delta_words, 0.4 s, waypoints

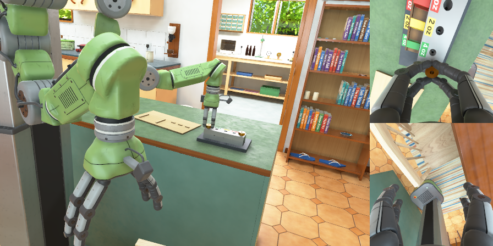R -91 308 370, 2 100 -1, -73 1 -69, 126, tips 18 -74 147, 18 74 147, -18 74 147, -18 -74 147. L 143 394 1127, 0 100 1, -14 1 -99, 0, tips 19 9 145, 18 -7 146, -18 -5 145, -18 7 146. Base. Camera 474, 3 33 94, 100 -8 0

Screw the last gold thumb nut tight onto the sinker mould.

R right 0 tipaway 0 L up 3 ccw 1 open 17t499509501i500490500m500487501r500511500 B500500500
